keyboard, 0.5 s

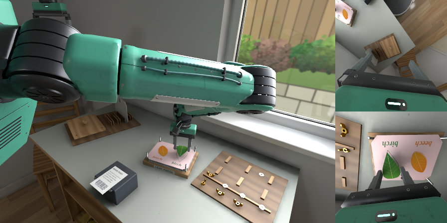R 75 538 707, 0 100 0, -97 0 24, 53. L -470 73 854, 0 100 0, -100 0 -1, 110. Base. Camera 614, 1 45 90, 100 -1 0

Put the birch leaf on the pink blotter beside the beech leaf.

R> d1 f21 x1
